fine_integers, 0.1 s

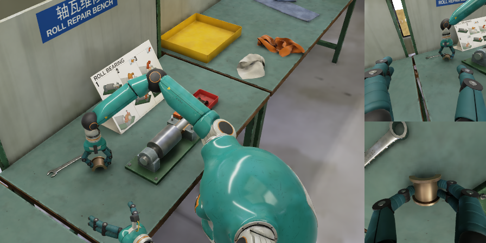R 505 -423 29, -1 0 -100, -100 -5 1, 42, tips 0 -29 144, 12 30 146, -12 30 146. L 459 -25 195, 50 -87 -7, -85 -47 -23, 126, tips 0 75 145, 12 -74 147, -12 -74 147. Base. Camera 416 794 1258, -17 -75 -65, -98 20 2
50452,-42303,2850,22760,-21574,-25,4175,0,-2866,14450,1151,3018,14583,-1151,3020,14577,45854,-2492,19455,15774,-11818,16876,12610,0,7515,14544,1152,-7407,14654,-1152,-7407,14654,0,0,0

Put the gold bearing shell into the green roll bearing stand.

50206,-42210,6791,22878,-21691,540,2701,0,187,13152,1152,440,13792,-1151,440,13786,45810,-2458,19460,15773,-11818,16880,12610,0,7516,14544,1151,-7410,14652,-1152,-7410,14652,-5,-1,-2
